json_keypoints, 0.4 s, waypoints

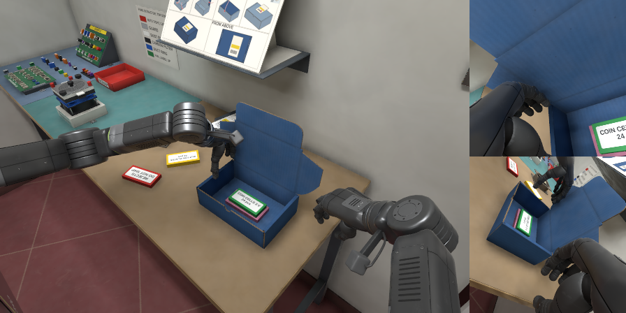R 582 -285 118, 22 16 -96, 22 95 21, 30, tips 15 25 124, 21 69 125, 4 70 125, -13 69 122, -28 72 109. L 590 40 114, 1 0 -100, -96 -28 0, 78, tips 15 0 124, 21 -93 125, 4 -93 125, -13 -94 122, -28 -95 107. Base. Camera 167 -395 643, 56 52 -64, 66 -75 -3
{"right": {"points": [555.4, -304.6, 233.6, 576.0, -308.7, 112.8, 587.2, -261.2, 123.4], "thumb": [14.9, 24.6, 124.2], "index": [21.0, 69.3, 125.4], "middle": [3.9, 69.6, 125.2], "ring": [-12.8, 69.4, 121.7], "little": [-27.7, 71.9, 109.0]}, "left": {"points": [589.1, 40.2, 233.9, 542.6, 26.2, 113.7, 636.9, 53.7, 114.2], "thumb": [15.2, 0.1, 124.3], "index": [20.9, -93.3, 125.5], "middle": [4.0, -92.9, 125.2], "ring": [-12.7, -93.8, 121.5], "little": [-27.9, -95.1, 107.0]}, "base": [0.0, 0.0, 0.000]}

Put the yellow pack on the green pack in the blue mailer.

{"right": {"points": [555.3, -304.9, 233.6, 575.9, -309.1, 112.8, 587.1, -261.5, 123.5], "thumb": [15.0, 24.8, 124.4], "index": [21.0, 69.8, 125.7], "middle": [3.9, 69.8, 125.3], "ring": [-12.9, 69.3, 121.8], "little": [-27.6, 71.7, 109.0]}, "left": {"points": [603.7, 204.3, 233.5, 569.1, 169.6, 113.4, 638.4, 239.2, 113.5], "thumb": [15.3, 0.0, 124.3], "index": [20.9, -93.5, 125.4], "middle": [4.0, -93.1, 125.2], "ring": [-12.7, -94.0, 121.5], "little": [-27.7, -94.8, 106.6]}, "base": [0.0, 0.2, 0.000]}
